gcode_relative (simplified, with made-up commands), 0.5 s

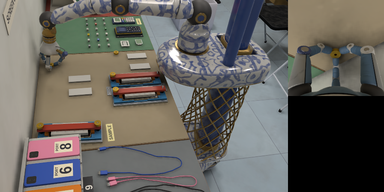R 722 -110 1, 8 -2 -100, 94 34 7, 21, tips 0 -19 132, 16 9 132, -16 9 131. Base. Camera 559 1143 892, -18 -73 -66, -98 19 7

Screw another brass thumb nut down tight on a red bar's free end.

G91 G1 X-2.3 Y0.7 Z8.0 A0.0 B0.0 C0.0 S6.0
M100 (index) 0.1 0.9 0.4
M100 (middle) -0.1 1.1 0.3
